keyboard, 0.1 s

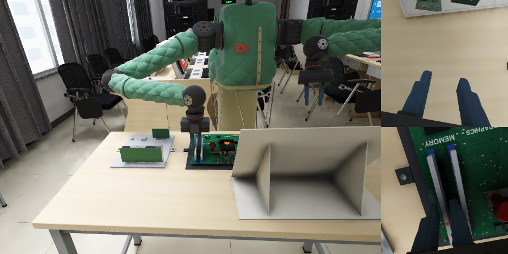R -1 476 821, -1 100 0, 100 1 -8, 15. L 454 319 841, -7 92 -39, -93 8 36, 34. Base. Camera 1325, -2 43 90, 100 5 0

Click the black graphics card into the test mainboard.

R> r7 z5
